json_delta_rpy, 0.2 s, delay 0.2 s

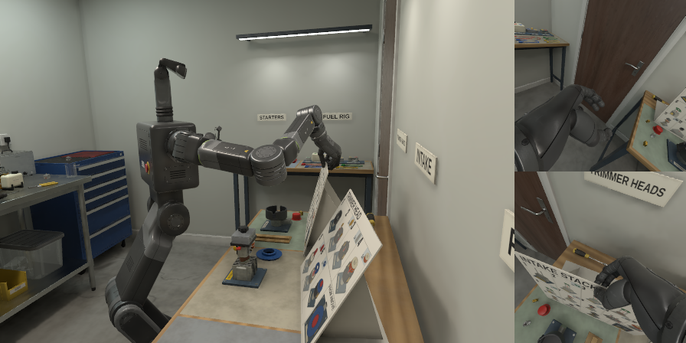R 500 -347 1164, 8 47 -88, 77 -59 -24, 0, tips 15 42 122, 23 54 123, 5 53 123, -10 43 56, -22 42 51. L 465 300 1103, 13 -81 -57, -99 -15 0, 45, tips 15 -17 124, 23 -77 125, 6 -77 125, -10 -41 66, -21 -39 60. Base. Camera -352 -1388 1420, 46 86 -20, 88 -48 -3

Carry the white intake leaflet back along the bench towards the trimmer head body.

{"right": {"position": {"x": 16.1, "y": -11.9, "z": -7.3}, "rotation": {"roll": 2.4, "pitch": 3.3, "yaw": -0.1}}, "left": {"position": {"x": 0.4, "y": 0.1, "z": -0.2}}}
